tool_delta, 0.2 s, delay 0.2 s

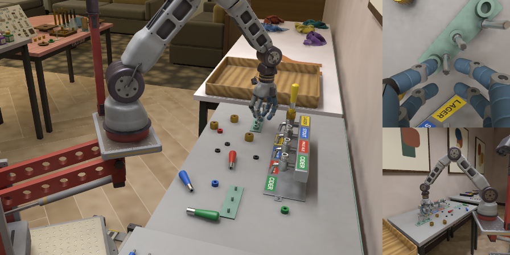R 301 638 1396, 1 100 0, 89 0 46, 21, tips 18 -18 146, 18 18 147, -18 18 147, -18 -19 146. Base. Camera 700, 1 45 89, 100 -2 0

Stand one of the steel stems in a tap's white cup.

R500500505500500500487t500506500i500492500m500492500r500506500 B500500500
